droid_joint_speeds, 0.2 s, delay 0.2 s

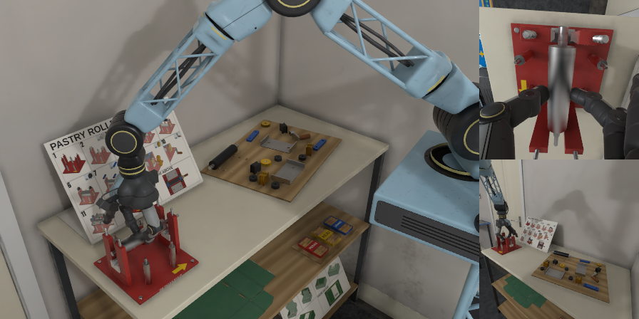R joints -35 50 3 88 -3 43 45, 657 460 960, -1 1 -100, 100 -10 -1, 26, tips 0 -25 175, 30 108 171, 0 24 177, -30 98 175. Torso joints 614. Camera -66 1014 1707, 51 -68 -52, -80 -60 -1

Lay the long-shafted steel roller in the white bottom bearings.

[0.00, 0.05, 0.00, -0.02, 0.00, -0.03, 0.00, 0.92, 0.000, 0.000, 0.000, 0.000, 0.000, 0.000, 0.000, 0.000, 0.000, 0.000, 0.000, 0.000, 0.000]
